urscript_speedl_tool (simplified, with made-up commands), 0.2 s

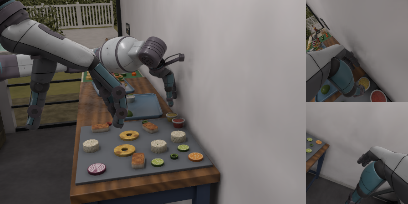R -139 184 465, 1 100 0, 100 -1 9, 119, tips 21 -14 152, 30 130 154, 6 130 155. L 61 388 1154, 16 99 0, -10 1 -99, 62, tips 21 -17 153, 34 -99 154, 9 -99 154. Camera 496, -1 33 94, 100 3 0

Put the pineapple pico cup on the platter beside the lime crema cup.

right: speedl(in_tool([0.000, 0.000, 0.000, 0.00, 0.00, 0.00]), a=5)
right: rq_move(0)
right: set_thumb([0.000, 0.000, 0.000])
right: set_index([0.000, 0.000, 0.000])
right: set_middle([0.000, 0.000, 0.000])
left: speedl(in_tool([0.006, 0.019, 0.111, 0.02, 0.03, -0.06]), a=5)
left: rq_move(122)
left: set_thumb([0.000, 0.000, 0.000])
left: set_index([0.000, 0.000, 0.000])
left: set_middle([0.000, 0.000, 0.000])
